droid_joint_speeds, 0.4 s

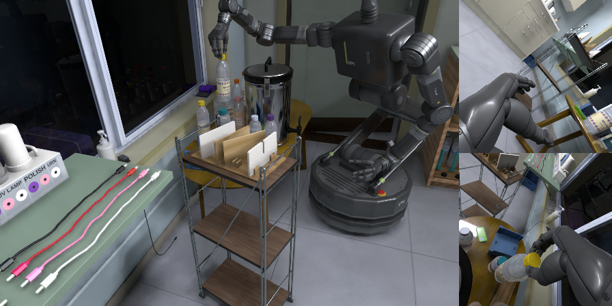R joints 94 68 -41 86 89 -89 -10, 568 -428 905, 0 1 -100, 90 44 0, 22, tips 15 28 124, 23 65 125, 6 66 125, -10 43 56, -22 42 51. L joints -17 9 -30 63 27 70 68, 223 113 420, 76 -65 0, -65 -76 -1, 96, tips 15 10 123, 21 -104 125, 3 -103 125, -13 -104 122, -28 -101 104. Torso joints 96. Base. Camera 1344 900 1278, -44 -74 -51, -84 54 -6

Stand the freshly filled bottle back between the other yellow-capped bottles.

[-0.53, 0.30, -0.07, 0.07, -0.24, 0.62, 0.42, 0.92, 0.000, 0.000, 0.000, 0.000, 0.000, 0.000, 0.000, 0.000, 0.000, 0.000, 0.000, 0.000, 0.000, 0.000, 0.000, 0.00, 0.00, 0.00, 0.00, 0.00, 0.00, 0.00, 0.00, 0.000, 0.000, 0.000, 0.000, 0.000, 0.000, 0.000, 0.000, 0.000, 0.000, 0.000, 0.000, 0.000, 0.000, 0.000, 0.000, 0.000, 0.000, 0.000]
